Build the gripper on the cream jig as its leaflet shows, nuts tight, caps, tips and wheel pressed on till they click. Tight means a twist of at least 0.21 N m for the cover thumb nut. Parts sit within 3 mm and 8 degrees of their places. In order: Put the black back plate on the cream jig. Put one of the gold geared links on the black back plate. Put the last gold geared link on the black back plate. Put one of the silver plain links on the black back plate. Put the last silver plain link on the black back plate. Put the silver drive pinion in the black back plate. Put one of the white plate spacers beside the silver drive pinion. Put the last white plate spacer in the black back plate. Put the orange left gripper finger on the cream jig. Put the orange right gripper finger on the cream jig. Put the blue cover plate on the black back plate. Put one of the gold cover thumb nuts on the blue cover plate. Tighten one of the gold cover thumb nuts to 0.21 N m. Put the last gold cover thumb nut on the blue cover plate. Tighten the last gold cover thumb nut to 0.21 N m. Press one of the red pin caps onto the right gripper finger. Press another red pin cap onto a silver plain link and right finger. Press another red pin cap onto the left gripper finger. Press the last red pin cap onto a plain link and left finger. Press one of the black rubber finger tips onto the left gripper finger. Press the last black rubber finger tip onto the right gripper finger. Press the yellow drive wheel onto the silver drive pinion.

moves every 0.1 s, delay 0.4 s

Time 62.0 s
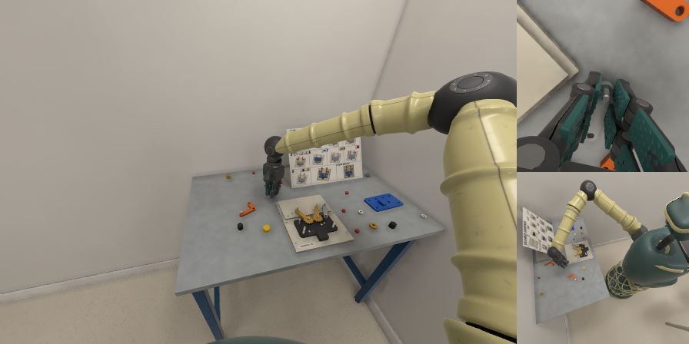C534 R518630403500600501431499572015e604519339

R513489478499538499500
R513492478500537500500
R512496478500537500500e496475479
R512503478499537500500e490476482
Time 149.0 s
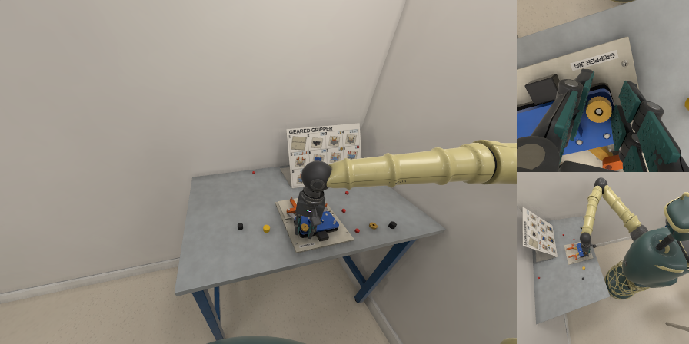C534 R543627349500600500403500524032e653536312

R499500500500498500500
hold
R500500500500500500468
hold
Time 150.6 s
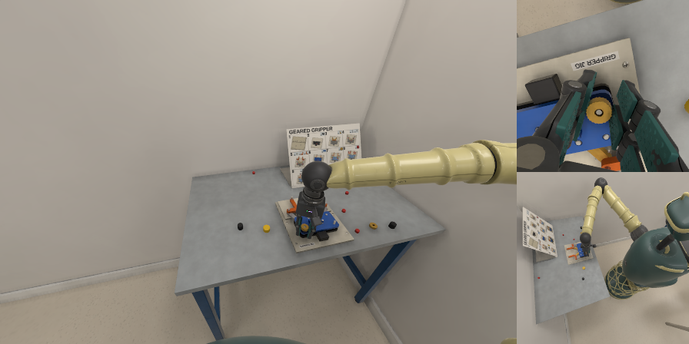C534 R543627349500600500408500540027e653536311

R499499506500552500500
R500499506500553500500e496492500
R501499506500553500500e496493500
R502499506500553500500e496491499
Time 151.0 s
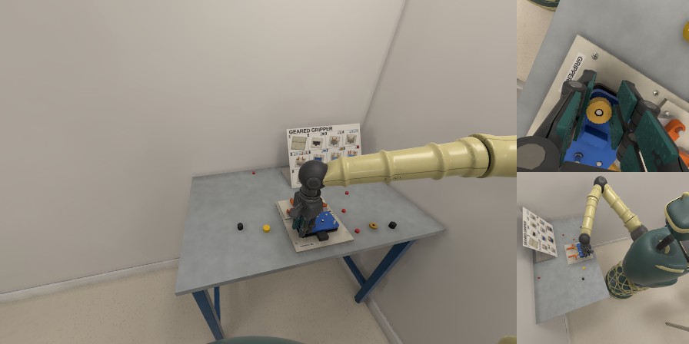C534 R541627351500600500462500593027e650532313

R503499505500553500500e496490498
R504499504500553500500e497489496
R505499503500553500500e497488495
R504499502500543500500e498491496
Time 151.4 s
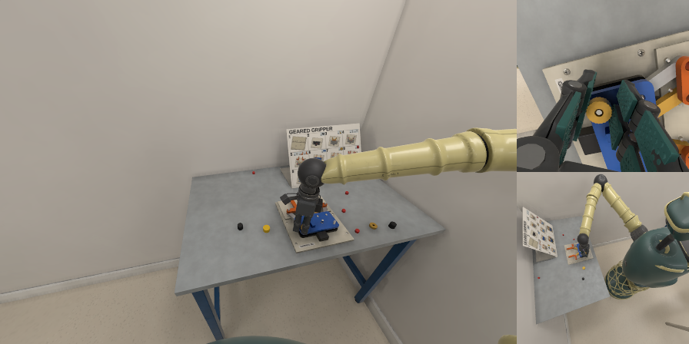C534 R541627353500600500540500592027e647528313

R502499501500522500500
hold
hold
hold
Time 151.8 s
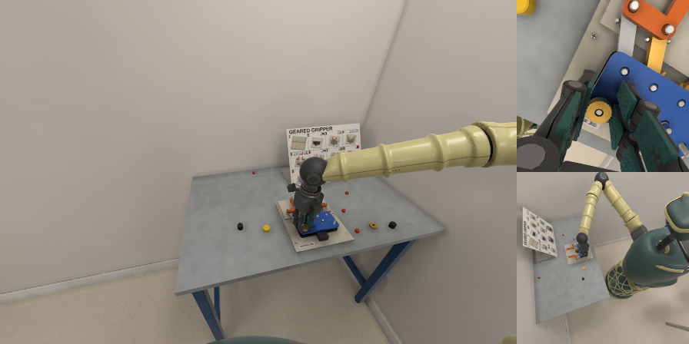C534 R543627355500600500593500536027e646524312

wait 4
R499498500500500500510
R499498500500500500505
hold
R500500500
R499500500500490500500
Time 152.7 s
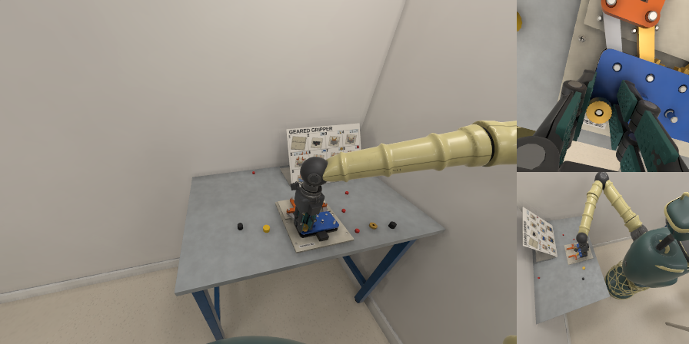C534 R543627355500600500597500526027e646523312

R497500498500469500500
R495500497500453500500
R495500496500447499500
R496500495500447499500e504512504
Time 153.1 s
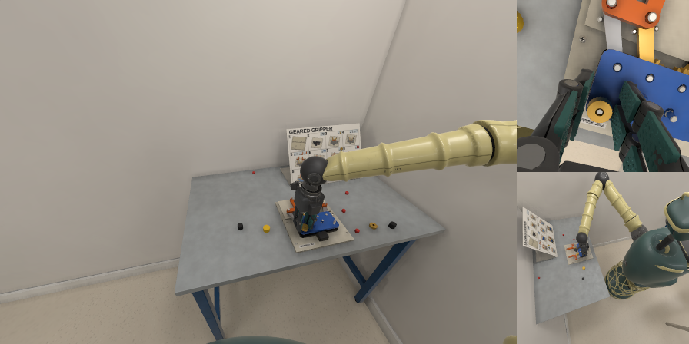C534 R543627356500600500597500526032e646523311

R497500494500447500500e506514502
R498500494500447500500e506512501
R499500494500447500500
R500500493500447500500
